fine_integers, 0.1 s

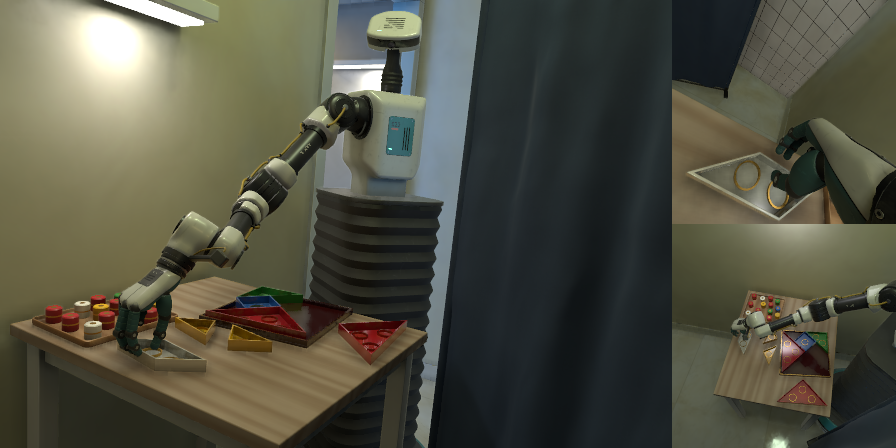R 400 -705 837, 1 -2 -100, 46 -89 2, 23, tips 15 27 124, 24 65 125, 6 65 125, -9 40 66, -21 39 60. Base. Camera 1317 -785 1206, -89 43 -14, 42 90 9
40015,-70485,83718,30341,7344,38,2293,1499,2746,12418,2408,6546,12523,627,6532,12520,-948,4014,6604,-2121,3913,5963,0,0,0

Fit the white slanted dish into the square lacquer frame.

40150,-70434,82442,30334,7365,46,1597,1499,3136,12417,2406,6108,12521,627,6048,12516,-948,4016,6616,-2080,3908,5922,-2,12,-1
